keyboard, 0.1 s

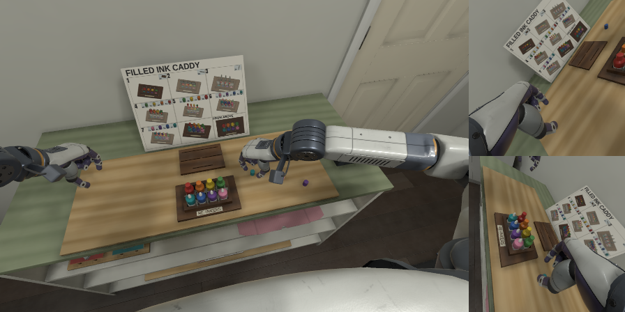R 53 525 342, -3 100 2, -84 -4 54, 17, tips 15 24 124, 15 69 125, 7 43 75, -10 40 66, -22 39 59. L -384 484 303, 0 100 0, -21 0 -98, 25, tips 15 -19 125, 15 -74 125, 6 -43 74, -10 -40 66, -22 -39 59. Base. Camera 1448, 0 80 60, 100 0 0

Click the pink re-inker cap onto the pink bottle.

R> d23 f2 w7 L> x1
